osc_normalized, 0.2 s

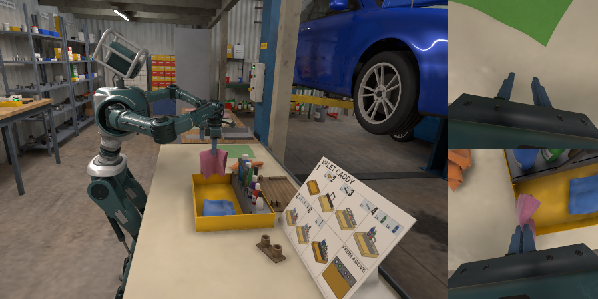R 471 -258 180, 0 0 -100, 0 -100 0, 3. L 455 196 114, 0 -1 -100, 10 -99 1, 36. Base. Camera 306 -1448 588, 17 93 -31, 99 -16 4

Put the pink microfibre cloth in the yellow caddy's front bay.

[0.005, -0.034, -0.108, 0.000, 0.000, 0.000, 0.99, 0.000, 0.000, 0.000, 0.000, 0.000, 0.000, 0.35, 0.000, 0.000, 0.000]
